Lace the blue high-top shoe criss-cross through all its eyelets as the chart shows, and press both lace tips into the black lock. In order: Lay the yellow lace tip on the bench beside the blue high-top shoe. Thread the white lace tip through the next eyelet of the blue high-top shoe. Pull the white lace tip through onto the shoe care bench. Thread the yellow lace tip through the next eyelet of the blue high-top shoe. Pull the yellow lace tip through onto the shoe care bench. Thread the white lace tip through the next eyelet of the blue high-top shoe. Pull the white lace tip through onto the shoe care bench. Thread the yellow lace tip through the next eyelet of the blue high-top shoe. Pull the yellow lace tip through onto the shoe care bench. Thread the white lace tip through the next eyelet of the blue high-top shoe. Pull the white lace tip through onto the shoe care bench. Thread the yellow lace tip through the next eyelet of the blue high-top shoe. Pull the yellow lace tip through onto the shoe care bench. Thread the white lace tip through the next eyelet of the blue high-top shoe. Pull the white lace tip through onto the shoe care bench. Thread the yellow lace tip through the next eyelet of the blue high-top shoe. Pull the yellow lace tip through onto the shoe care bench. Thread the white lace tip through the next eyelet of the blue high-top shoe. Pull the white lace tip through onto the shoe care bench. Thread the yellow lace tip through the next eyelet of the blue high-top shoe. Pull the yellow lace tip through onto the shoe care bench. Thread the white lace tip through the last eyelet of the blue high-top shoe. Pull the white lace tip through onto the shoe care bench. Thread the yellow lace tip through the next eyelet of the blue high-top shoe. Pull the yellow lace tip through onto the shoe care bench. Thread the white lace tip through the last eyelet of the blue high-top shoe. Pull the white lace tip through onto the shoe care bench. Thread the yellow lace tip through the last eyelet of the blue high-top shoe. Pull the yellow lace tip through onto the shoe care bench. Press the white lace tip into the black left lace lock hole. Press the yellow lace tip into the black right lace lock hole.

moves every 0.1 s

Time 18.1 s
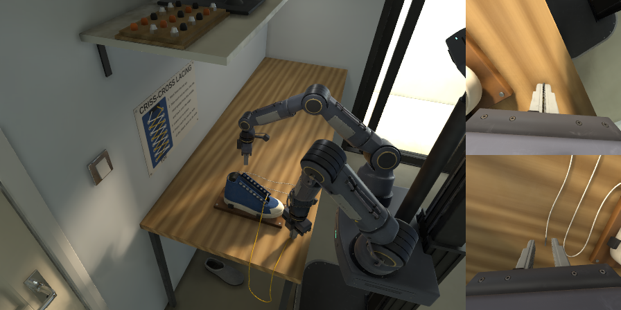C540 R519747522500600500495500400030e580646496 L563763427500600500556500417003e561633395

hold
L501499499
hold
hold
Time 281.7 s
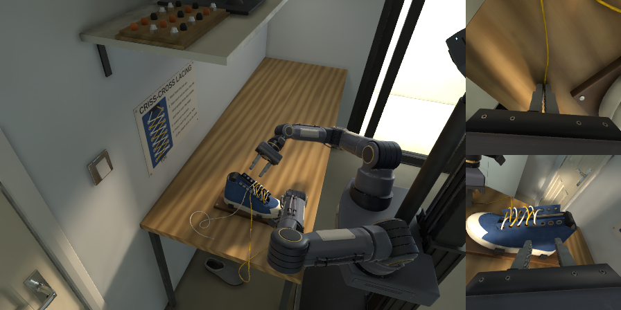C540 R527729484442541429423444530042e632727546 L557764425500600500462500592003e537674356

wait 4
L501500499500500500504
hold
L501497500
L501491500
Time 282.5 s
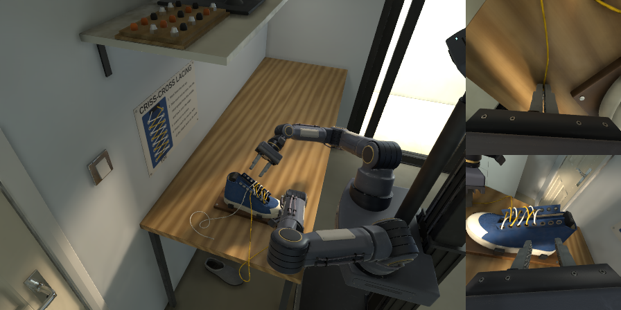C540 R527729484442541429423444530042e632727546 L557764425500600500462500592003e537674356

L499481500e503491495
L496471501501498501500
L490465504502494502500
L484463508503490503500
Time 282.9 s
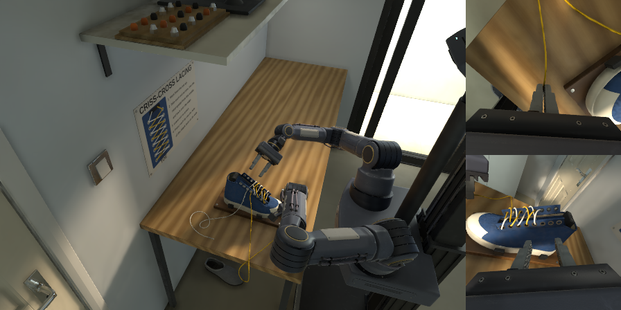C540 R527729484442541429423444530042e633727546 L555753426499600501459499591003e539667354

L477464511505486505500e509481494
L473467513506484506500e507486496
L470470513506482506500
L469471514506482506500
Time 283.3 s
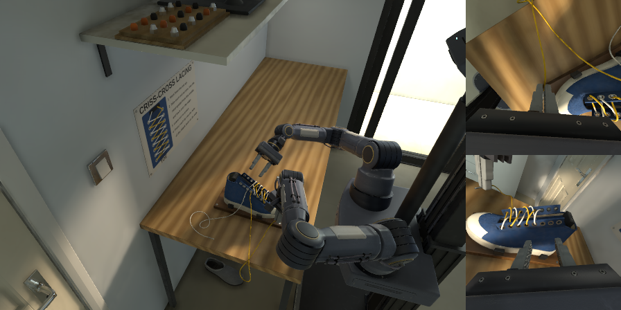C540 R527728484442541429423444530042e633727546 L544740431491599507440489580003e543660352

L469471514506482506500
L469471514506482507500e505487505
L469471513506482507500e504490506
L468470513506482507500e503490508
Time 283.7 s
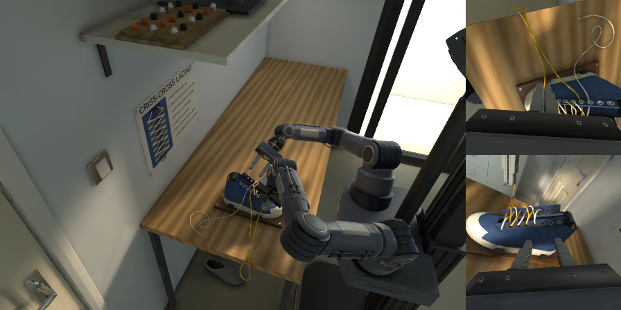C540 R527729484442541430423444530042e633727546 L532728437480597511424477561003e545654354

L469471514506482506500e502490511
L472475515505484506500e501492514
L477481520505486505500e498496519
L486489525504490504500e495500525
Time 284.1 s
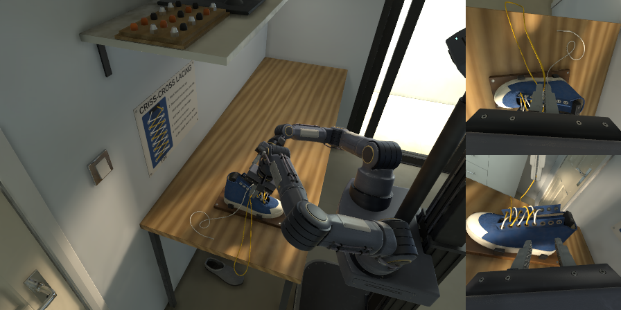C540 R527729484442541430423444530042e633728546 L520718444470594513414467540003e545651359

L494498531502494503500e492504531
L501506535501497502500e491509535
L504510534
L504510529
